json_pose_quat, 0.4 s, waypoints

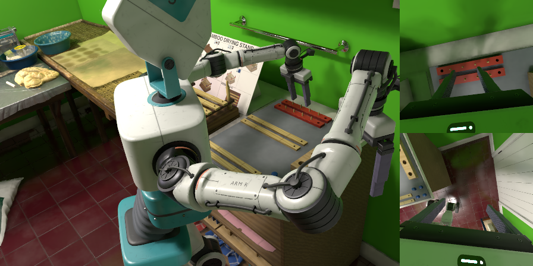R 439 -301 318, 0 0 -100, 0 -100 0, 128. L 658 417 74, 22 10 -97, 36 -93 -1, 66. Base. Camera 1 -882 923, 13 82 -56, 96 -24 -13
{"right": {"position": [0.439, -0.301, 0.318], "rotation": [0.000, 1.000, -0.001, 0.000], "gripper": 0.128}, "left": {"position": [0.658, 0.417, 0.074], "rotation": [0.028, -0.976, -0.179, -0.117], "gripper": 0.066}, "base": [0.000, 0.000, 0.000]}

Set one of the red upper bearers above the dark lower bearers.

{"right": {"position": [0.439, -0.301, 0.319]}, "left": {"position": [0.676, 0.413, 0.066], "rotation": [0.029, -0.970, -0.204, -0.129]}}
